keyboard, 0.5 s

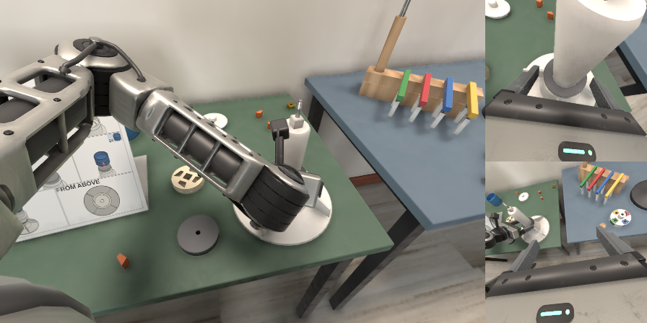R 418 92 152, -21 65 73, 96 0 28, 110. L 87 358 320, 24 63 74, 95 0 -31, 99. Base. Head 23 45. Camera 460, 0 71 71, 100 0 0

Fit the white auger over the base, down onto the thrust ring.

L> a11 r34 s37
